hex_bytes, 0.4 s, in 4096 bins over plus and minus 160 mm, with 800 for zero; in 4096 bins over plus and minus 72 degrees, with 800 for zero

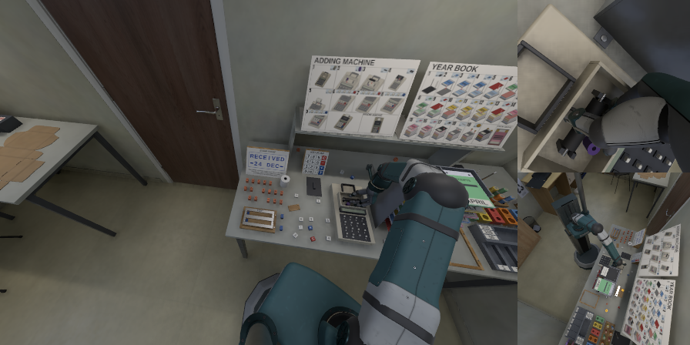R 466 786 389, -68 73 0, 69 64 -35, 0, tips 57 44 116, 21 47 121, 6 38 105. Base. Camera 851, 0 81 59, 100 0 0

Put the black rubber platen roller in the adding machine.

7C070C7137FB7F17DFFFF85E8027D9800800800800800800800800800
